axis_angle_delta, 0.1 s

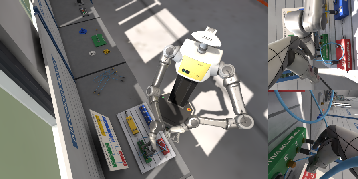R 855 -65 96, 72 -43 -54, 52 86 0, 14, tips 16 30 122, 18 72 124, 7 47 80, -11 43 71. L 698 81 187, 69 15 -71, -22 98 -1, 14, tips 16 -29 122, 18 -73 124, 6 -47 80, -11 -43 71. Base. Camera 1115 -16 1406, -48 -26 -84, -48 87 0

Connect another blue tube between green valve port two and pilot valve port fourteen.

right position: -0.1 0.0 0.6; rotation: -0.22 0.65 -0.73 0.1; gripper: 1.5; thumb: 0.0 -0.1 0.0; index: 0.0 0.1 0.0; middle: 0.0 0.0 0.0; ring: 0.0 0.0 0.0
left position: 0.0 0.0 0.0; gripper: 1.4; thumb: 0.0 0.0 -0.1; index: 0.0 0.0 0.0; middle: 0.0 0.0 0.0; ring: 0.0 0.0 0.0
base: 0.0 0.0 0.0
